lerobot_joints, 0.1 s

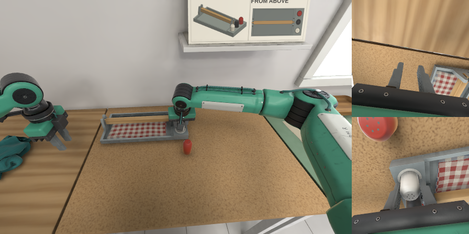R joints 86 27 -93 98 71 -81 73, 630 -67 59, 26 0 -97, 0 100 0, 37. L joints 92 70 -86 119 94 -95 -41, 486 352 152, 0 0 -100, 100 -1 0, 30. Torso joints 538. Base. Head -5 42. Camera 139 -5 556, 74 -6 -67, -8 -100 0
{"right_j1.pos": 85.9, "right_j2.pos": 26.5, "right_j3.pos": -92.9, "right_j4.pos": 97.6, "right_j5.pos": 71.3, "right_j6.pos": -81.1, "right_j7.pos": 73.2, "right_grip.pos": 34, "left_j1.pos": 92.3, "left_j2.pos": 69.7, "left_j3.pos": -85.6, "left_j4.pos": 119.0, "left_j5.pos": 93.9, "left_j6.pos": -95.3, "left_j7.pos": -41.0, "left_grip.pos": 27, "t1.pos": 538.4, "forward.pos": 0.0, "left.pos": 0.0, "turn_left.pos": 0.0, "pan.pos": -4.5, "tilt.pos": 41.8}

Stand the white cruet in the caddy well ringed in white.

{"right_j1.pos": 85.6, "right_j2.pos": 26.5, "right_j3.pos": -93.0, "right_j4.pos": 97.6, "right_j5.pos": 71.0, "right_j6.pos": -80.8, "right_j7.pos": 73.3, "right_grip.pos": 26, "left_j1.pos": 92.3, "left_j2.pos": 69.7, "left_j3.pos": -85.6, "left_j4.pos": 119.0, "left_j5.pos": 93.9, "left_j6.pos": -95.2, "left_j7.pos": -41.0, "left_grip.pos": 27, "t1.pos": 538.5, "forward.pos": 0.0, "left.pos": -0.1, "turn_left.pos": 0.0, "pan.pos": -4.7, "tilt.pos": 41.8}
